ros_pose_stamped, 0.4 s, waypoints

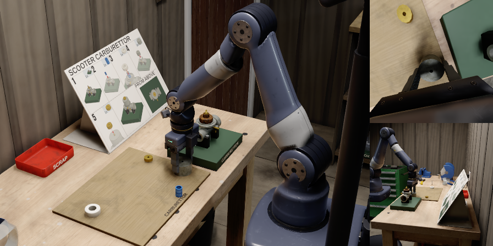R 435 -92 39, 0 0 -100, -25 -97 0, 58. Base. Camera -122 1259 1017, 33 -80 -50, -93 -38 0
pose: {position: {x: 0.4353, y: -0.0923, z: 0.0390}, orientation: {x: -0.992, y: 0.124, z: 0.002, w: 0.001}}
gripper: {position: 0.0584}
base: {forward: 0.0000, left: 0.0000, turn_left: 0.000}

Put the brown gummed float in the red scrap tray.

pose: {position: {x: 0.4348, y: -0.0922, z: 0.0374}, orientation: {x: -0.992, y: 0.124, z: 0.002, w: 0.001}}
gripper: {position: 0.0694}
base: {forward: 0.0001, left: 0.0000, turn_left: 0.000}
